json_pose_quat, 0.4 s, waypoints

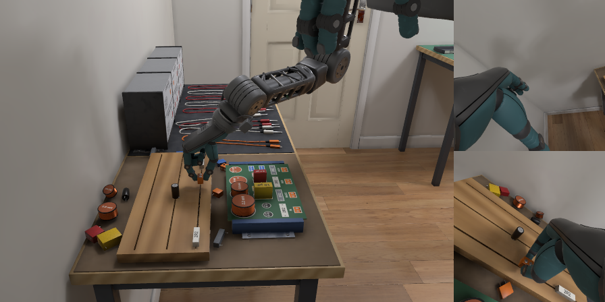R 431 -228 54, 1 -1 -100, 91 -41 1, 2, tips 15 35 124, 16 59 125, 7 44 68, -10 40 60. L 449 242 459, 0 0 -100, -100 0 0, 96, tips 15 12 123, 21 -106 124, 4 -106 125, -13 -107 122. Base. Camera 702 497 514, -38 -81 -45, -90 43 -1
{"right": {"position": [0.431, -0.228, 0.054], "rotation": [0.008, 0.839, 0.544, 0.002], "gripper": 0.002, "thumb": [0.015, 0.035, 0.124], "index": [0.016, 0.059, 0.125], "middle": [0.007, 0.044, 0.068], "ring": [-0.010, 0.040, 0.060]}, "left": {"position": [0.449, 0.242, 0.459], "rotation": [0.000, 0.707, -0.707, 0.000], "gripper": 0.096, "thumb": [0.015, 0.012, 0.123], "index": [0.021, -0.106, 0.124], "middle": [0.004, -0.106, 0.125], "ring": [-0.013, -0.107, 0.122]}, "base": [0.000, 0.000, 0.000]}

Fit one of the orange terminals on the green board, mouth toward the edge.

{"right": {"position": [0.431, -0.228, 0.058], "rotation": [0.008, 0.839, 0.545, 0.002], "gripper": 0.000, "thumb": [0.016, 0.047, 0.120], "index": [0.018, 0.047, 0.121], "middle": [0.007, 0.044, 0.064], "ring": [-0.010, 0.041, 0.057]}}
